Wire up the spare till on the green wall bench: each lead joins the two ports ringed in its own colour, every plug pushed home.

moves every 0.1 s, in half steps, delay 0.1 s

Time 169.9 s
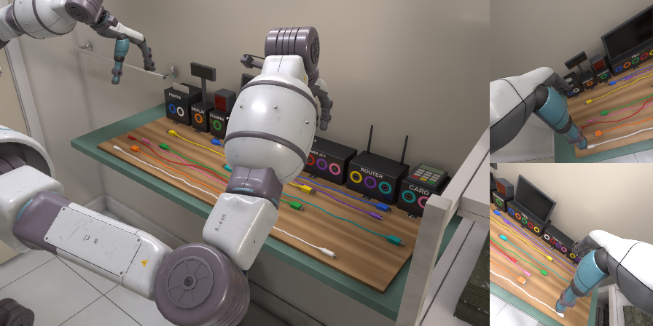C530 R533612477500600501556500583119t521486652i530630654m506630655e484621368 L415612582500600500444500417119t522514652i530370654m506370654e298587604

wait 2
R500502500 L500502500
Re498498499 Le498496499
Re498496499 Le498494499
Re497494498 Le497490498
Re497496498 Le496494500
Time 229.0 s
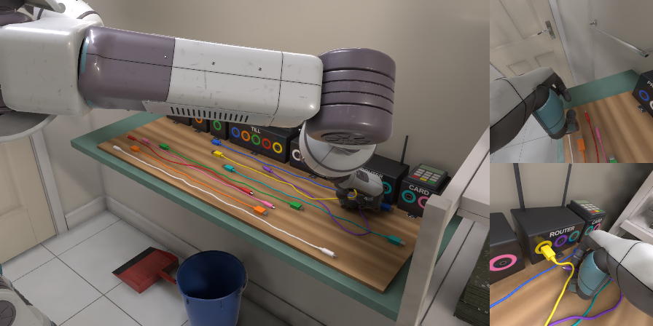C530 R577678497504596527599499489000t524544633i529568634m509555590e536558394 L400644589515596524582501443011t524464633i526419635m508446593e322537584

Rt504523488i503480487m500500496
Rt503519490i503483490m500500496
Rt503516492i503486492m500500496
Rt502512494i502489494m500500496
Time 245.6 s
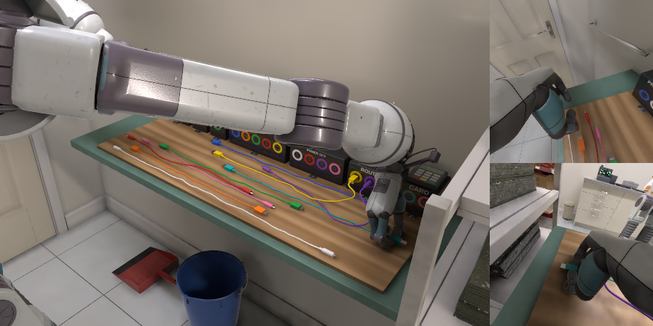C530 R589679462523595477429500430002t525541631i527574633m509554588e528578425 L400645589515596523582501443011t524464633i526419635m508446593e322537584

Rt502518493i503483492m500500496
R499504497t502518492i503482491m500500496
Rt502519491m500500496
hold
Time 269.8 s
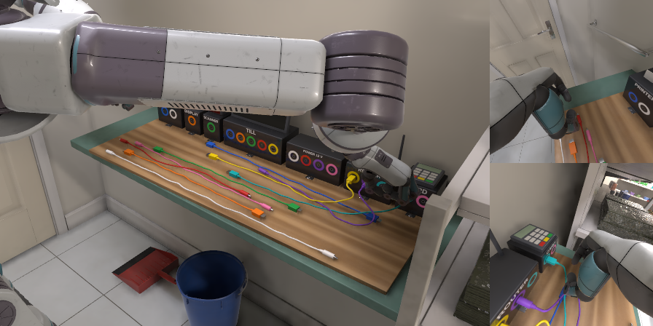C530 R586658482517595524586498448012t524535633i526581635m509555592e536549386 L400644588515596524582501443011t524464633i526419635m508446593e322537584

R426502563499462502500e501496510
R428502561499462502500e502496513
R430498558502462501500e502494513
R428498557502462501500
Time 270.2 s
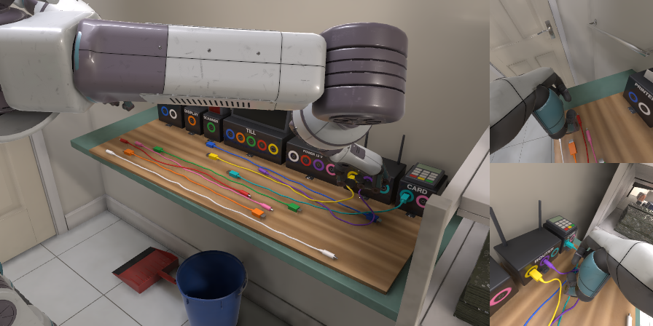C530 R571658494510596527596498473012t524535633i526581635m509555592e536548389 L400645589515596523582501443011t524464633i526419635m508446593e322537584

R427500558501460503500
R428500561501460503500
R428500561500462500500
R429502560500462500500e500494531
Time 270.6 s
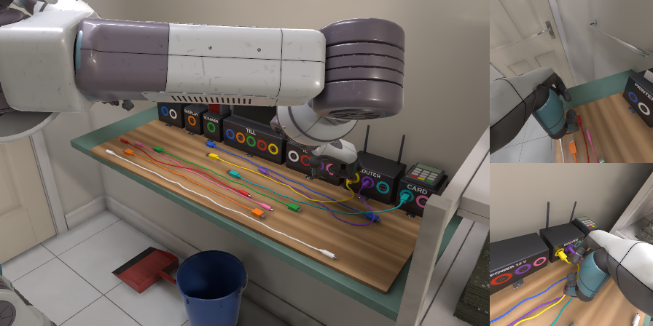C530 R555658506501596528600498500012t524535633i526581635m509555592e537548393 L400644589515596524582501443011t524464633i526419635m508446593e322537584

R429500560501462503500e500492535
R429498560501462503500e500496531
R426502560499460502500e500520523
R428500561500460500500
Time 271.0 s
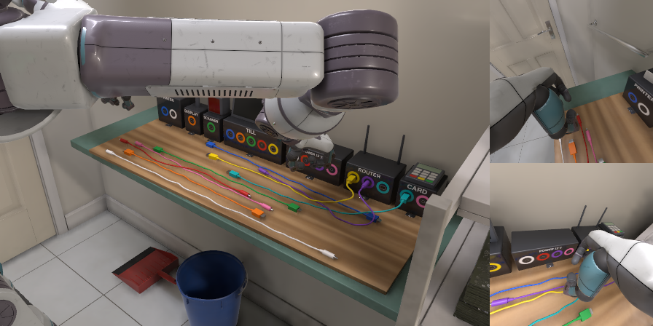C530 R540659519494596527596499527012t524535633i526581635m509555592e537548400 L400645589515596523582501443011t524464633i526419635m508446593e322537584

R430500561502462501500
R435506556502466501500
R446518547501468503500
R462528531500472500500
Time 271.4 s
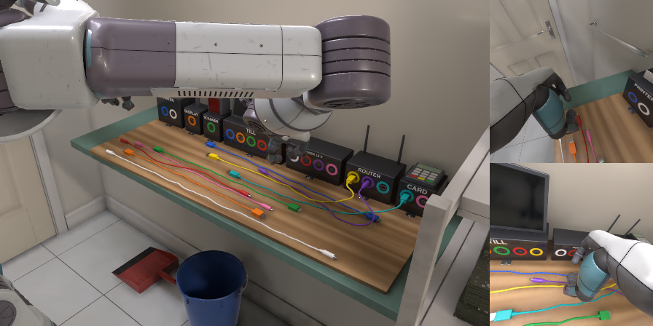C530 R526660530487596524586499551012t524535633i526581635m509555592e536550408 L400644589515596524582501443011t524464633i526419635m508446593e322537584

R481534516500478500500
R494526506e497522501
Re500514493
R501500498502500501500
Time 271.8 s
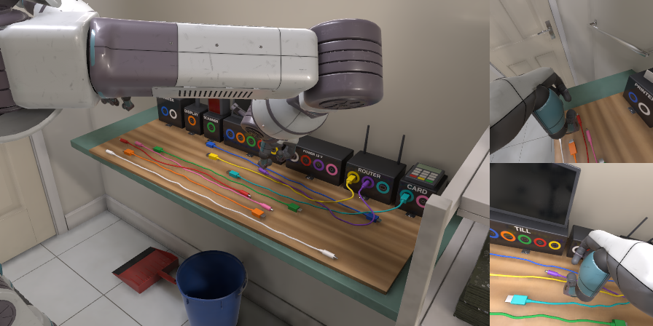C530 R522665534484596522579499561012t524535633i526581635m509555592e536554410 L400645589515596524582501443011t524464633i526419635m508446593e322537584

hold
hold
hold
hold
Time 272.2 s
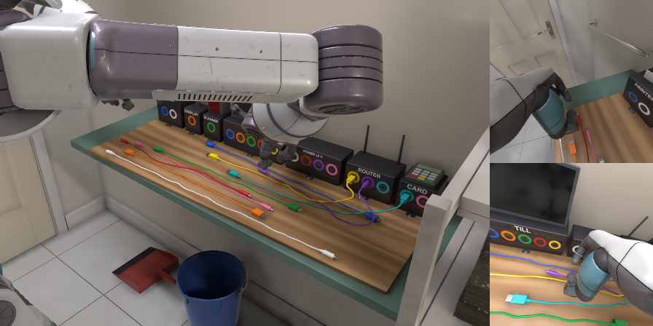C530 R522665534484596522579499561012t524535633i526581635m509555592e536554409 L400644589515596524582501443011t524464633i526419635m508446593e322537584

R497500498503514502500t500499500i500501500
R493498496507526504500
R488500493509532505500
R490500494509534505500
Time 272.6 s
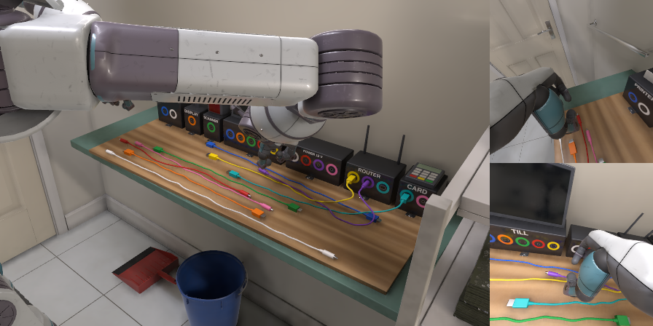C530 R521665533485595528587499549013t524535633i526582635m509555592e535558408 L400645589515596523582501443011t524464633i526419635m508446593e322537584

R489502495509534505500
R490502496507532504500
R494500499506520501500
Re499500506
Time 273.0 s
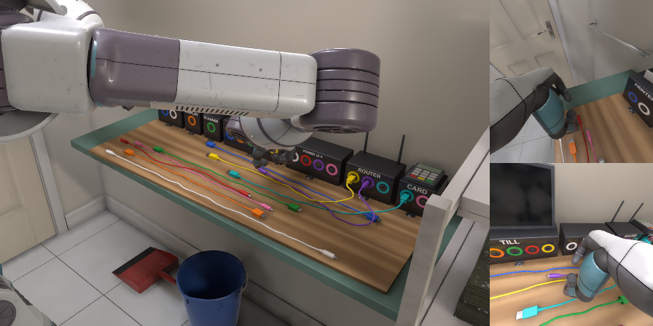C530 R519665533488593535595500531013t524535633i526582635m509555592e535563408 L400645589515596523582501443011t524464633i526419635m508446593e322537584

R500500500
hold
R499508502497498501500t500502500i500498500
R494524517492490498500t500503499i500497499
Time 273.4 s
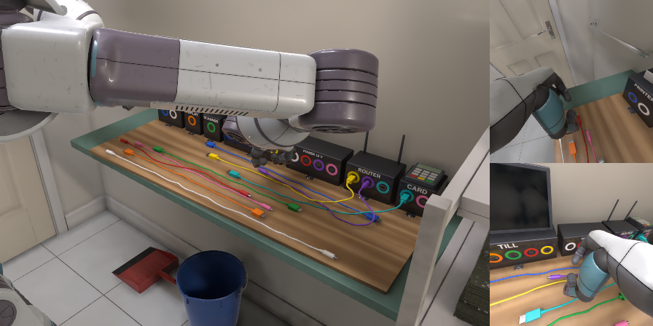C530 R519665533489593536595500530013t524535633i526582635m509555592e535562409 L400645589515596523582501443011t524464633i526419635m508446593e322537584

R489542533489482495500t500501500i500499500
R484554542487478494500t500503499i500497499
R486554538488480493500t500500501i500501500
R491546527493486496500
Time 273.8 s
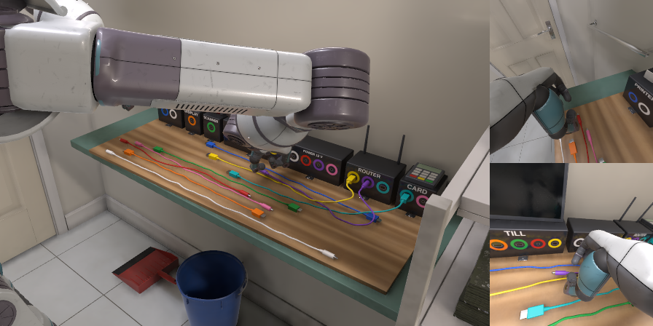C530 R517674539488595528591500541009t524537633i526579635m509555592e533565420 L400645589515596524582501443011t524464633i526419635m508446593e322537584

R494536513
R498520503t500499500
Ri500500501
hold
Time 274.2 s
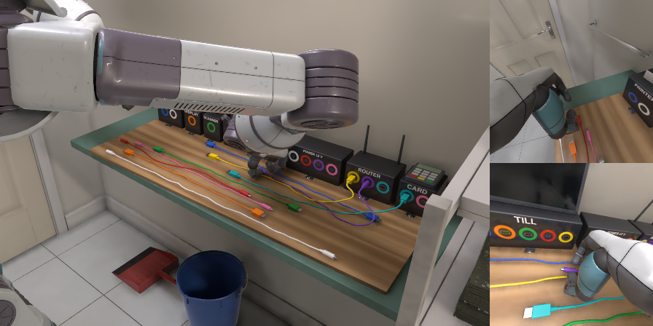C530 R516678541488596525589499545010t524537632i526581634m509555592e531567423 L400644588515596524582501443011t524464633i526419635m508446593e322537584

Rt500499502
Rt500498502
Ri500496501
hold
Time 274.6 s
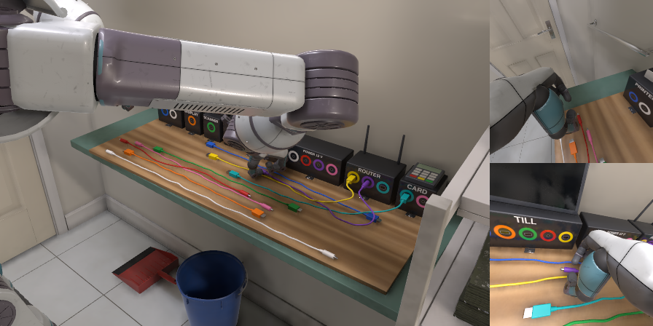C530 R516678541488596526589499545011t524536632i526579635m509555592e532567423 L400645588515596524582501443011t524464633i526419635m508446593e322537584

Rt500499502i500501501
Rt501506499i501495498m500500499
Rt500502500i500498499m499500500
Rt501511497i502488496m500500498
Rt502520492i504479490m500500496
Rt503525489i505475487
Rt500495503i499506504m500500503
